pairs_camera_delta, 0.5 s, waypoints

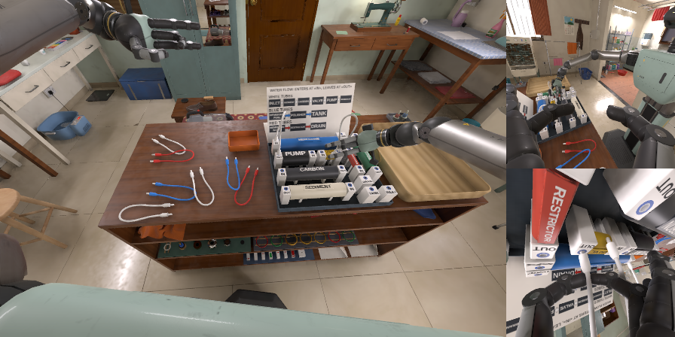R 362 -99 777, -57 4 82, -76 36 -54, 0, tips 0 -13 130, 23 87 140, 0 6 130, -23 87 140. L -180 -275 434, 90 43 -12, -41 70 -58, 43, tips 0 31 129, 23 -102 129, 0 -29 131, -23 -102 129. Base. Head 6 50. Camera 1475, 0 -63 -77

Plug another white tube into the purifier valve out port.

R: position x=+0 y=+1 z=+0 rotation rx=-0.5 ry=+0.6 rz=-0.4 grip=-1 thumb thumb_x=+0 thumb_y=+5 thumb_z=-3 index index_x=+0 index_y=+5 index_z=-4 middle middle_x=+0 middle_y=-6 middle_z=-2 ring ring_x=+0 ring_y=+5 ring_z=-4 | L: position x=+0 y=+0 z=+0 rotation rx=+0.1 ry=-0.1 rz=-0.1 grip=+1 thumb thumb_x=+0 thumb_y=+1 thumb_z=+0 index index_x=+0 index_y=+1 index_z=+1 middle middle_x=+0 middle_y=-1 middle_z=+0 ring ring_x=+0 ring_y=+0 ring_z=+0 | base forward=+0 left=+1 turn_left=+0.0
